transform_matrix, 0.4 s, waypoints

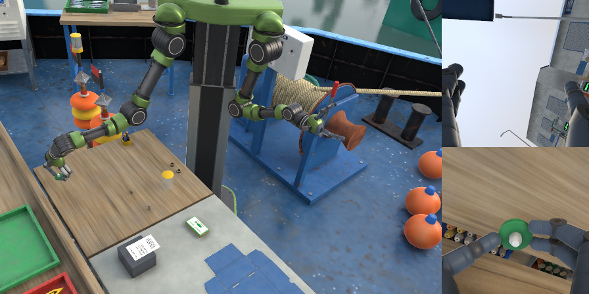R 405 -700 856, 1 1 -100, 33 94 1, 32, tips 0 -26 128, 12 23 130, -12 24 130. L 402 523 1299, 59 55 59, 43 40 -81, 126, tips 0 75 145, 12 -74 147, -12 -74 147. Base. Camera 1721 -59 2178, -78 6 -63, 0 100 10
right matrix: -0.942 0.334 0.010 0.405 0.334 0.942 0.007 -0.700 -0.007 0.010 -1.000 0.856; gripper: 0.032; thumb: 0.000 -0.026 0.128; index: 0.012 0.023 0.130; middle: -0.012 0.024 0.130
left matrix: 0.683 0.427 0.592 0.402 -0.730 0.401 0.553 0.523 -0.002 -0.811 0.586 1.299; gripper: 0.126; thumb: 0.000 0.075 0.145; index: 0.012 -0.074 0.147; middle: -0.012 -0.074 0.147
base: 0.000 0.000 0.000

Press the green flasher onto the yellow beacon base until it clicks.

right matrix: -0.871 0.492 0.010 0.413 0.492 0.871 0.012 -0.682 -0.003 0.015 -1.000 0.938; gripper: 0.017; thumb: 0.000 -0.020 0.126; index: 0.012 0.018 0.128; middle: -0.012 0.019 0.128
left matrix: 0.683 0.428 0.592 0.402 -0.730 0.400 0.554 0.523 0.000 -0.811 0.586 1.299
